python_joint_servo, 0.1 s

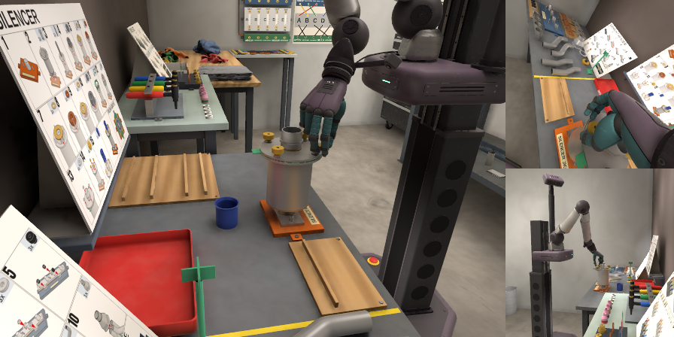R joints 20 51 57 136 -141 31 102, 347 232 200, 0 0 -100, 66 75 0, 30, tips 13 23 125, 24 68 125, 6 68 125, -10 40 66, -21 39 59. Torso joints 783. Base. Camera 600 894 469, -14 -90 -42, -99 14 2
arm.servo_j([0.347, 0.884, 0.986, 2.368, -2.456, 0.536, 1.782])
arm.gripper.move(0.030)
arm.move_thumb(0.013, 0.023, 0.125)
arm.move_index(0.024, 0.068, 0.125)
arm.move_middle(0.006, 0.068, 0.125)
arm.move_ring(-0.010, 0.040, 0.066)
arm.move_little(-0.021, 0.039, 0.059)
torso.move(0.783)
base.move(0.000, 0.000, 0.000)

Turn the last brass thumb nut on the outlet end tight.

arm.servo_j([0.478, 0.860, 0.955, 2.365, -2.537, 0.426, 1.756])
arm.gripper.move(0.027)
arm.move_thumb(0.017, 0.026, 0.124)
arm.move_index(0.023, 0.067, 0.125)
base.move(0.000, 0.000, 0.001)
